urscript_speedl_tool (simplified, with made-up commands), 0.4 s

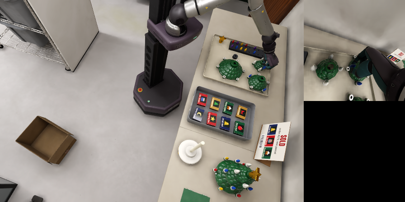R 830 1016 732, 0 100 0, 70 0 -71, 2, tips 15 33 124, 16 57 125, 6 44 66, -10 40 58, -21 40 52. Base. Camera 1953, 4 91 41, 100 -5 0

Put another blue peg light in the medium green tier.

speedl(in_tool([-0.008, 0.003, 0.034, 0.00, 0.00, 0.01]), a=5)
rq_move(255)
set_thumb([0.000, 0.000, 0.000])
set_index([0.000, 0.000, 0.000])
set_middle([0.000, 0.003, -0.002])
set_ring([0.000, 0.000, 0.000])
set_little([0.000, 0.000, 0.000])
set_base([0.000, 0.000, 0.000])
